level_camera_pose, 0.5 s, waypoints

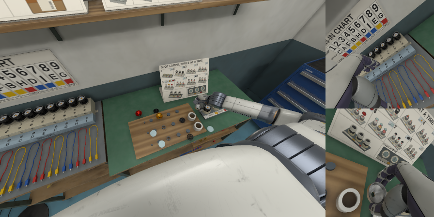R 255 622 452, 0 100 0, -7 0 100, 45, tips 15 16 124, 24 76 125, 6 76 125, -10 42 56, -22 42 51. L -571 345 89, 0 100 0, 37 0 -93, 96, tips 15 12 123, 21 -106 124, 4 -106 125, -13 -107 122, -28 -104 102. Base. Head -22 55. Camera 745, 0 82 57, 100 0 0
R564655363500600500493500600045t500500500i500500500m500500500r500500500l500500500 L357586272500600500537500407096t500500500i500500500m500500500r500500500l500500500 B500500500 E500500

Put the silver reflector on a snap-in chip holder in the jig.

R586654373500600500498500600030t502511498i499494499m500495499r500501500l501499501
